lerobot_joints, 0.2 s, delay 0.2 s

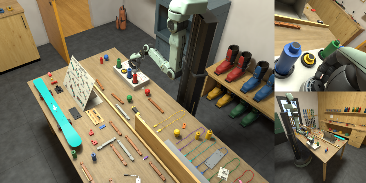R joints 66 -11 114 20 -72 -34, 317 -327 933, 0 -1 -100, 84 -55 0, 34, tips 19 29 148, 31 82 149, 8 82 150, -13 48 79. Torso joints 812. Base. Camera 622 1338 2298, -14 -69 -71, -98 19 0
{"j1.pos": 65.8, "j2.pos": -11.0, "j3.pos": 114.4, "j4.pos": 19.8, "j5.pos": -71.6, "j6.pos": -33.5, "grip.pos": 30, "thumb_x.pos": 19.5, "thumb_y.pos": 29.0, "thumb_z.pos": 148.3, "index_x.pos": 30.8, "index_y.pos": 82.2, "index_z.pos": 149.4, "middle_x.pos": 8.3, "middle_y.pos": 82.3, "middle_z.pos": 149.6, "ring_x.pos": -13.5, "ring_y.pos": 48.4, "ring_z.pos": 79.2, "t1.pos": 812.1, "forward.pos": 0.0, "left.pos": 0.0, "turn_left.pos": 0.0}

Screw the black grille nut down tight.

{"j1.pos": 65.9, "j2.pos": -10.9, "j3.pos": 114.2, "j4.pos": 20.0, "j5.pos": -71.9, "j6.pos": -33.7, "grip.pos": 22, "thumb_x.pos": 19.4, "thumb_y.pos": 33.0, "thumb_z.pos": 148.3, "index_x.pos": 30.8, "index_y.pos": 79.2, "index_z.pos": 149.4, "middle_x.pos": 8.2, "middle_y.pos": 76.0, "middle_z.pos": 149.6, "ring_x.pos": -13.5, "ring_y.pos": 48.4, "ring_z.pos": 79.3, "t1.pos": 812.1, "forward.pos": -0.1, "left.pos": 0.0, "turn_left.pos": 0.0}
